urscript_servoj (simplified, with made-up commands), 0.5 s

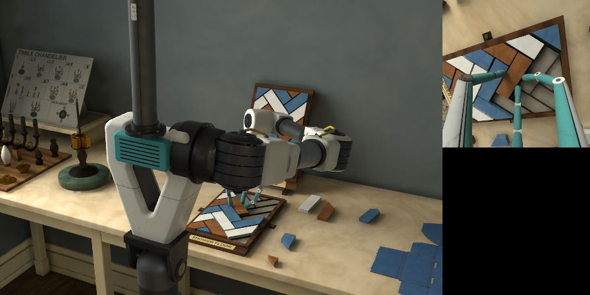R joints 77 19 -86 70 -92 83 -87, 552 33 31, -13 13 -98, 72 -67 -18, 36, tips 0 -32 199, 15 14 197, -16 14 197. Torso joints 391. Base. Camera -945 -665 916, 82 42 -38, 46 -89 0
servoj([1.3372, 0.3385, -1.5034, 1.2249, -1.6086, 1.4530, -1.5195])
rq_move(202)
set_thumb([0.000, -0.032, 0.199])
set_index([0.015, 0.014, 0.197])
set_middle([-0.016, 0.014, 0.197])
set_torso([0.391])
set_base([0.000, 0.000, 0.0000])

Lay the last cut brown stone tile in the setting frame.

servoj([1.3516, 0.3447, -1.4972, 1.2381, -1.6001, 1.4680, -1.5121])
rq_move(148)
set_thumb([0.000, -0.045, 0.200])
set_index([0.037, 0.022, 0.200])
set_middle([-0.037, 0.022, 0.199])
